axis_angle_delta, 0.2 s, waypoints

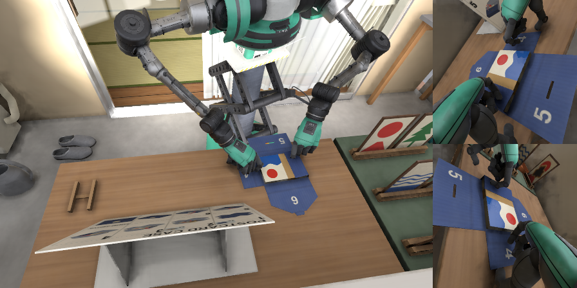R 432 -326 5, 14 -3 -99, 78 62 9, 31, tips 17 15 107, 16 78 108, 6 44 74, -10 40 66, -21 39 60. L 457 -123 20, -6 8 -100, -58 81 10, 30, tips 16 -16 107, 16 -78 107, 6 -44 74, -10 -40 66, -22 -39 60. Base. Camera 757 -620 695, -53 30 -79, 48 88 2

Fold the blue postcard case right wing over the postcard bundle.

right position: -0.1 -0.4 -0.4; rotation: 0.16 0.79 0.60 0.9; gripper: 3.0; thumb: 0.0 0.0 0.0; index: 0.0 -0.1 0.1; middle: 0.0 0.0 0.0; ring: 0.0 0.0 0.0; little: 0.0 0.0 0.0
left position: 0.1 0.1 -0.3; rotation: 0.50 0.23 0.84 0.8; gripper: 3.1; thumb: 0.0 0.0 0.0; index: -0.1 -0.4 0.2; middle: 0.0 0.0 -0.1; ring: 0.0 0.0 -0.1; little: 0.1 0.0 0.0
base: 0.0 0.1 0.0
